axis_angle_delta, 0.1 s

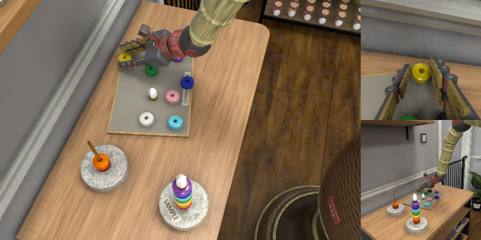R 675 -523 38, 73 -38 -57, -32 -92 20, 39. Camera 538 169 830, -1 -50 -87, -100 9 -4

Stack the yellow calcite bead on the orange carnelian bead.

position: 0.0 0.0 0.2; gripper: 3.1
